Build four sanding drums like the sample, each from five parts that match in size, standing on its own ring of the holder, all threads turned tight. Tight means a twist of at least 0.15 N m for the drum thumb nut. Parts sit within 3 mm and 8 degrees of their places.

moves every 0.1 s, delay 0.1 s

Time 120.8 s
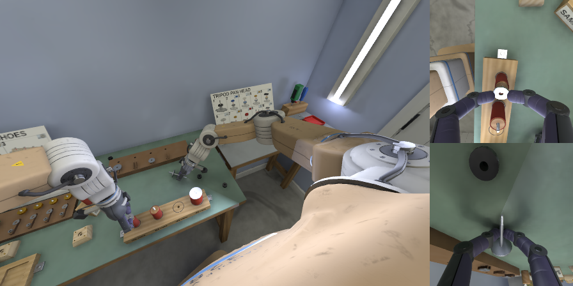C543 R457651349451586511479500402003t500490647i500509647e542569337 L428631293497600501449498586017t500517630i500483631e406537250

hold
R501499498 L500499497
R501492498 L500492498t500495498i500510495
R500484498 L500486499
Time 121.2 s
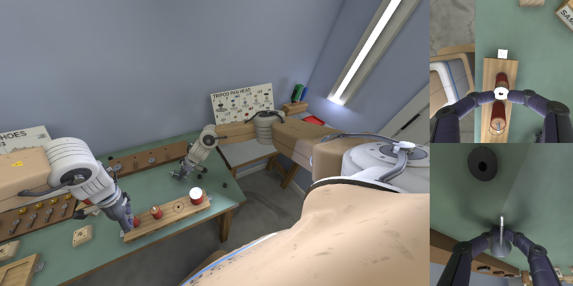C543 R457651348451587510479500402001t500491646i500508647e542569337 L428630293497600500449498586016t500517630i500483631e406537250

R500479498t500506498i500491496 L504489501500500499500
R500476499t500504499i500494498 L507497503500500497500
R500474500 L505500502
R500474499
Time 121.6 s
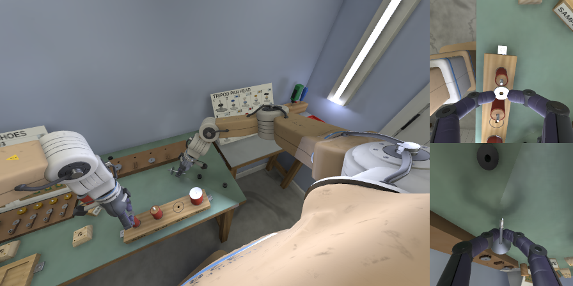C543 R457642348451587511479500402002t500490646i500508647e544565338 L430628295500600500449500586016t500517630i500484631e407536250

R500477498
R500483498i500493497
R500491498t500504498i500494497
Rt500505498i500493497 L500499499
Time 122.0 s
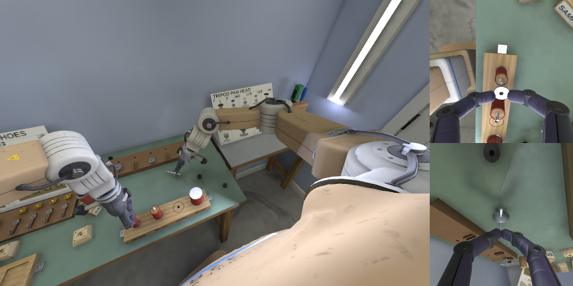C543 R457634348451587511479500402000t500492646i500506646e545561340 L430628295500600500449500586016t500517630i500484631e407536251

Rt500506498i500492497
R500498499t500506497i500491496
Rt500507497i500490496
Rt500508496i500488494
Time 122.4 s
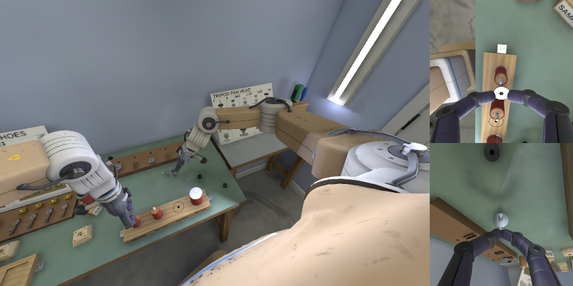C543 R457634348451587510479500402000t500493646i500506646e544560340 L430628295500600500449500586016t500517630i500484631e407536251

Rt500502499i500496499
Ri500497499 L497499496501500498500
Rt500501499 L494499494502500495500
L492500493503500494500
L493499494503500495500
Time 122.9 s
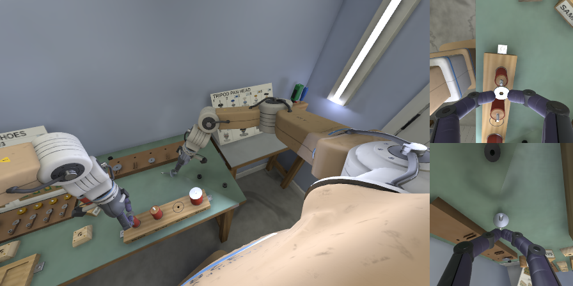C543 R457634348451587510479500402000t500493646i500506646e544560340 L429628294503600502449500586016t500517630i500484631e403536248

L495499495503500496500
L495500495503500496500
L498502497
L502503499
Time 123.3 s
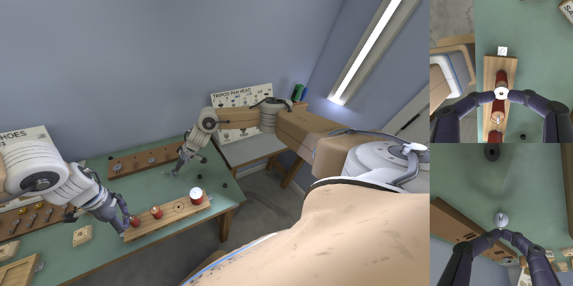C543 R457633348451587510479500402000t500492645i500506646e545560340 L426628293510599506449500586016t500517630i500484631e396537244

L504504501
L504504501
L502503499
L499502498
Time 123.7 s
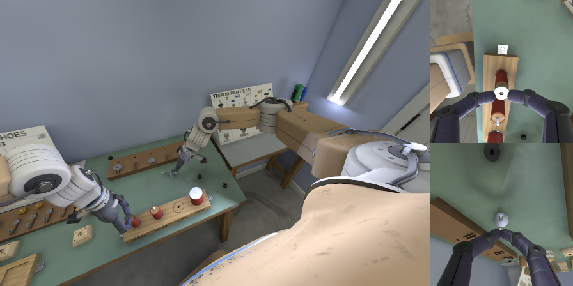C543 R457634348451587510479500402000t500492645i500506646e544560340 L428630293511599507449500586016t500517630i500484631e397539244

hold
hold
Rt500503499 L500499498
hold
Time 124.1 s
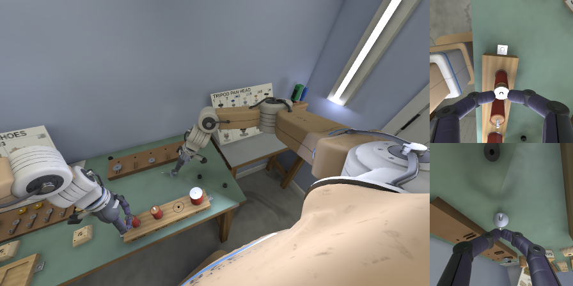C543 R457634348451587510479500402000t500492645i500506646e545560340 L427631293511599507449500586016t500517630i500484631e397540244

hold
L500501498
L500504498
L500505498
L500504498
L500502498
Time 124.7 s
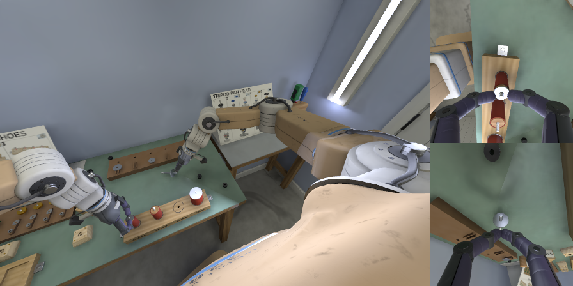C543 R457634348451587510479500402000t500492646i500506646e545560340 L427633293511599507449500586016t500517630i500484631e397541244

hold
hold
Rt500502499 Lt500496497i500507496
L500498499500499500500t500498499i500503499
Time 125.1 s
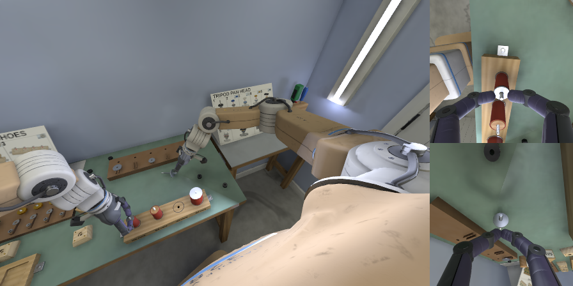C543 R457634348451587510479500402000t500492646i500506646e544560340 L427634293511599507449500586016t500517630i500484631e397541244

Lt500501500i500499500
L500497498500501500500t500503500i500497500
L500493498t500504500i500495500e502493501
L500489498i500496500
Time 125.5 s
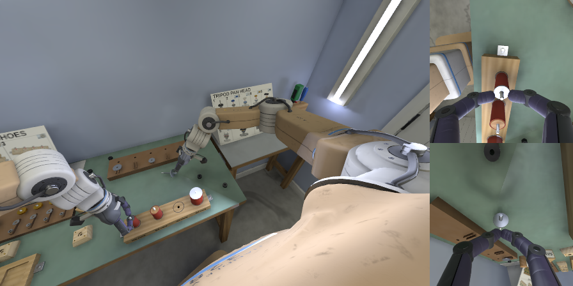C543 R457634348451587510479500402000t500492646i500506646e545560340 L427633293511599506449500586018t500518630i500483631e397541244

L501488499
L500490499
L500493499
hold
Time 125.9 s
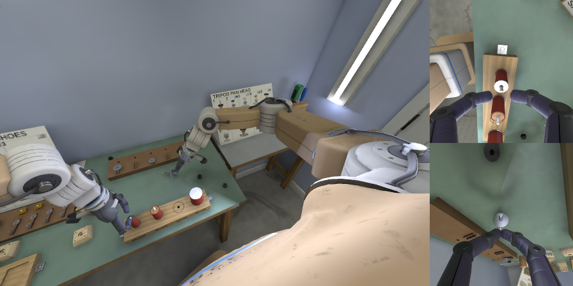C543 R457634348451587510479500402000t500492646i500506646e544561340 L427629293511599507449500586025t500521630i500479631e397538244

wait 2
Lt500502502i500498502
Lt500512510i500487511
L500498498t500532517i500467517
Lt500544514i500458514
Lt500537506i500463506
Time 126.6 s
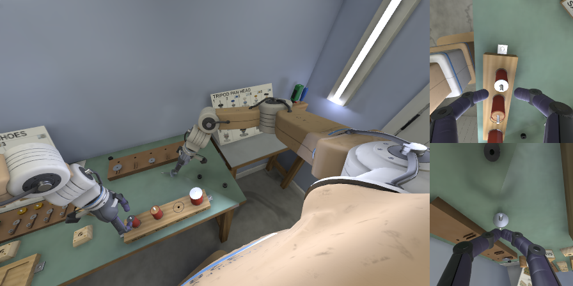C543 R457634348451587510479500402000t500492646i500506646e545561340 L427629293511599506449500586049t500533641i500467641e397537244

L500499498t500524499i500474499
Lt500511498
hold
hold
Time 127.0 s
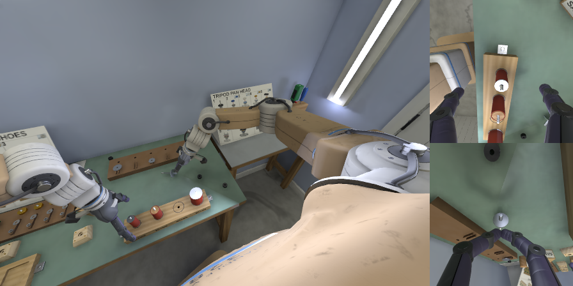C543 R457634348451587510479500402000t500492646i500506646e545561340 L427629293511599506449500586126t500572647i500428647e397537244

Lt500501500
R501498498500495500500t500501499i500498499 L495498499501502502500t500488500i500512500
R501498496500487498500t500496500i500504500 L487496501501505505500
R502498495500478496500t500491500i500511500 L477494503501510509500t500489500i500511500
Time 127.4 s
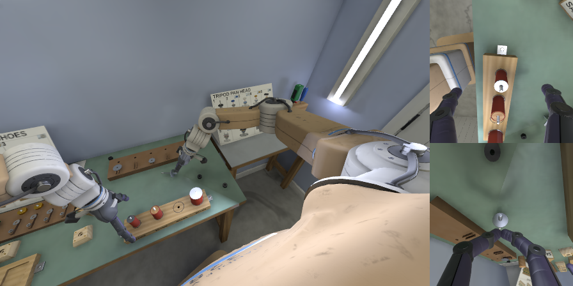C543 R457634348451587510480500402000t500492646i500506646e545560340 L427629293510599506450500586126t500574646i500426647e397537244

R503498493501467494500t500490501i500512501 L466491505502516514500t500493499i500511499
R503498492502460493500 L458490507501519517500t500494500i500511500
R504497490502454492500 L451489508500522520500t500494500i500511500
R504497490503453493500t500499500i500502500 L449489507498522521500t500494500i500512500
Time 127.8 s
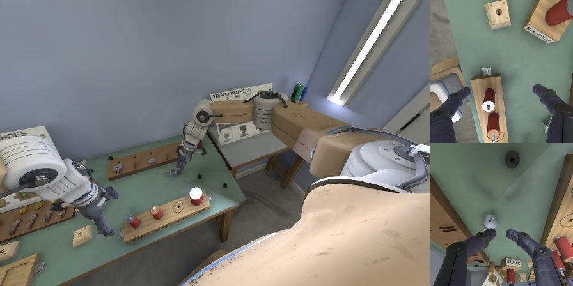C543 R458634345459590489528501404017t500482646i500516647e538555340 L412626296492599508471490595097t500558646i500444647e399532245

R503497489505452494500 L448488507496522523500t500493500i500512500
R504497488507453494500 L452489508496521521500t500493500i500512500
R504496488508453495500 L458490507495518519500t500492500i500512500e507506505
R504496488509452497500 L467492504496514515500t500492500i500505500e502512504
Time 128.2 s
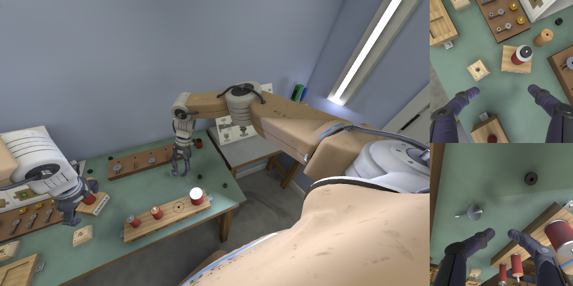C543 R461634341483595473584500446020t500482646i500518647e517547332 L389622300465593510507492599076t500551646i500458647e404528247

R505496487509451499500 L476494502496510511500t500492500i500505500e501512503
R506497486509452500500 L486496501498506507500t500492500i500504500
R507498487508452501500 Lt500490500
R508499487508453503500e499488498 Lt500497499i500506499
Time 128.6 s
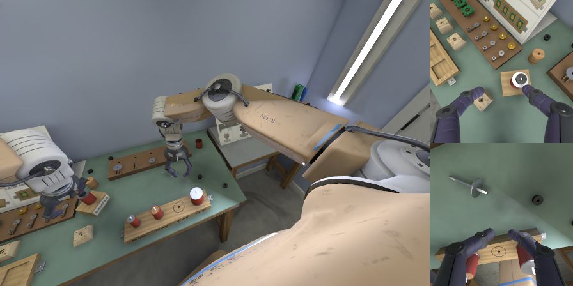C543 R462633337500598479600501508020t500482646i500518647e507540325 L378620302453587512523499597061t500542646i500464647e405531248

R507498487507453504500e503489502 Lt500496500i500501500
R507498489506456505500e506489503 Lt500498500i500504500
R507499490504460505500e509491506 Lt500493500i500508499
R505497492503468505500e510495507 Lt500498500i500499500
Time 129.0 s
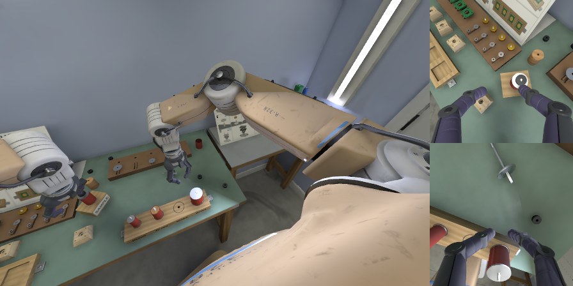C543 R465633333506600494570500572020t500482646i500518647e509534326 L378620303452587512524500597051t500536646i500468646e404532248

R503498493502477504500
R502499495501486502500 Lt500502500
hold
R501498499 L500499498
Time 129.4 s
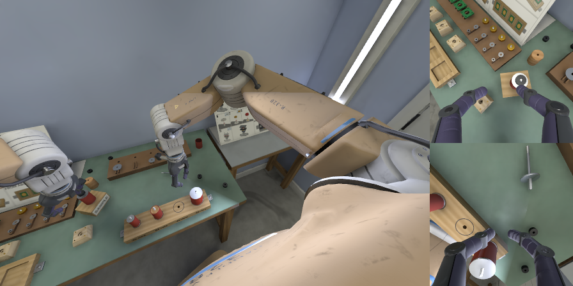C543 R466632330500600500531500595020t500482646i500518647e512531328 L378619303452587512524500597047t500533646i500469646e404531248

Li500499500
hold
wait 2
R502499499
L502498498
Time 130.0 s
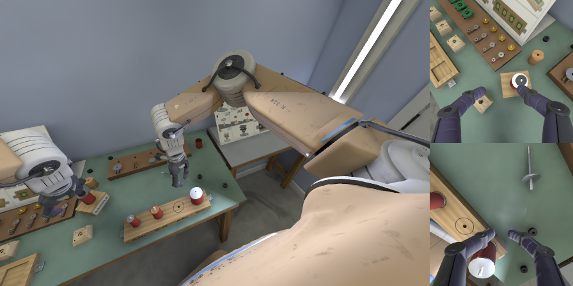C543 R466632330500600500531500595020t500482646i500518647e512531328 L377619303452587512524500597049t500533646i500467646e404531248

hold
R501499499
hold
hold
B504501499
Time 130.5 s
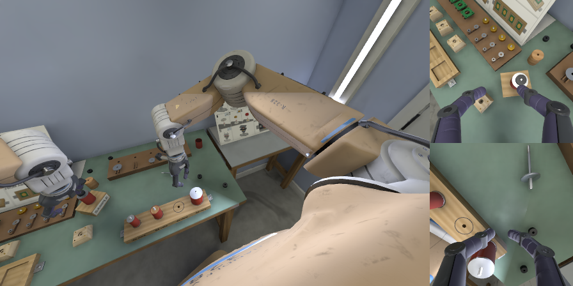C543 R466632330500600500531500595020t500482646i500518647e512531328 L378619302452587512524499597049t500533646i500467646e404531248

B511503496
L499500500 B518505492
B525507490
B530508488
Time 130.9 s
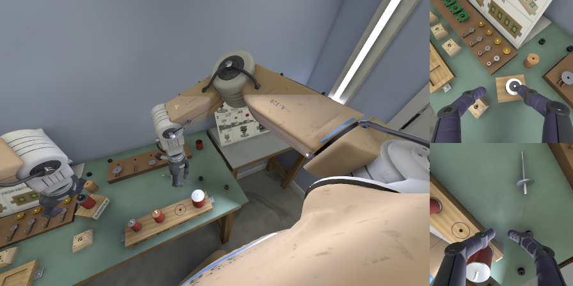C543 R466632331500600500531500595020t500482646i500518647e512531328 L377619303452587512524500597049t500533646i500467646e405531248

B534509486
B535509486
B535509485
B532509487
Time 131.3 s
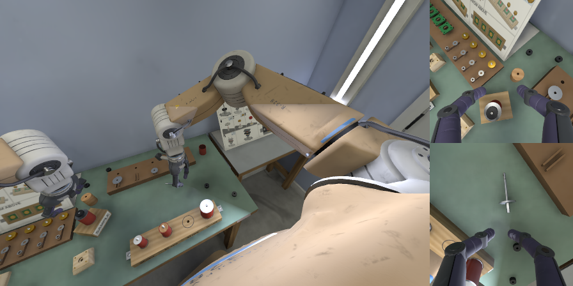C543 R466632330500600500531500595020t500482646i500518647e513531327 L378619303452587512524500597049t500533646i500467646e406531247

B528508489
B523506490
B516504493
B508502497
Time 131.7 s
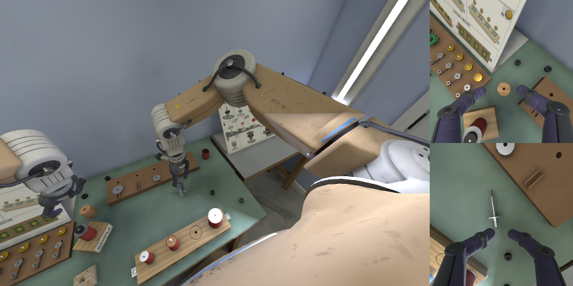C543 R467632330501600500531500595020t500482646i500518647e514531327 L378619302452587512524499597049t500533646i500467646e405531247

hold
hold
hold
hold
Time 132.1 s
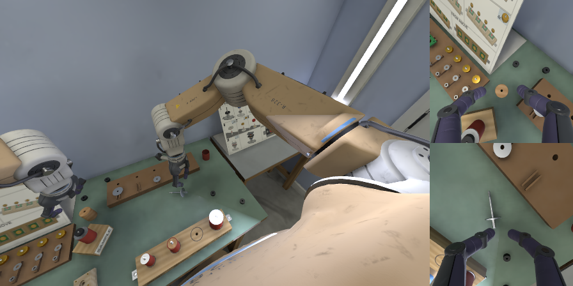C543 R467632330500600500531500595020t500482646i500518647e512531329 L378619302452587513524499597049t500533646i500467646e404530248

hold
hold
hold
R492500496500496500500 L501509498
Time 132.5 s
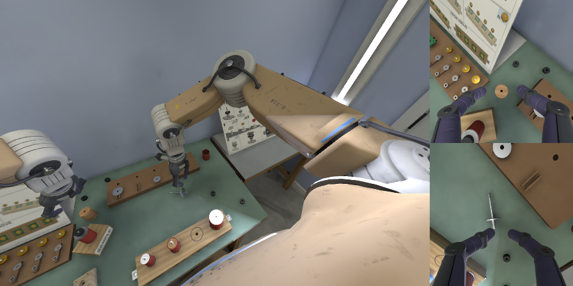C543 R467632330500600500531500595020t500482646i500518647e512531328 L378619303452587512524500597049t500533646i500467646e404531248

R482502494500492500500 L501521498
R475507493500489500500 L500533499
R474511492501489501500 L500540499
R481514493501492501500 L501539498e503542502
